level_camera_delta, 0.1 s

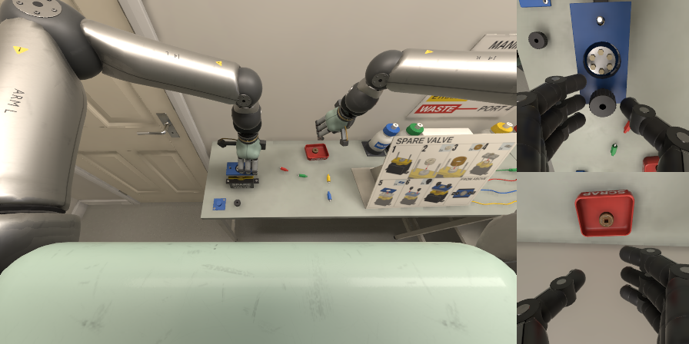R 275 510 475, 3 93 36, -99 6 -9, 35, tips 0 -27 145, 23 25 146, 0 26 147, -23 25 146. L -31 537 341, -1 100 0, 10 1 99, 35, tips 0 27 145, 23 -25 146, 0 -25 147, -23 -25 147. Base. Head 0 60. Camera 679, 0 87 50, 100 0 0

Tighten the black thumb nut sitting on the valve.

R500500500500500500500t500500500i500500500m500500500r500500500 L500501500501446500499t500500500i500501500m500500499r500500500 B500500500 E499499
